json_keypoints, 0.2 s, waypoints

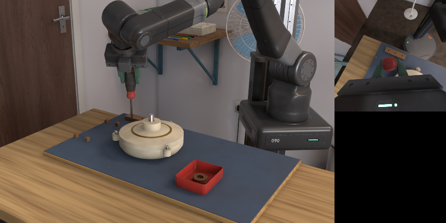R 249 -548 177, -54 8 -84, 15 99 -1, 33. Camera 1434 -517 529, -93 6 -36, 6 100 1
{"arm": {"points": [313.4, -556.9, 278.2, 245.0, -573.9, 177.6, 253.0, -521.9, 177.2]}}

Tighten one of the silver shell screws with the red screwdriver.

{"arm": {"points": [295.3, -554.2, 284.1, 245.6, -571.5, 173.5, 253.0, -522.8, 173.5]}}
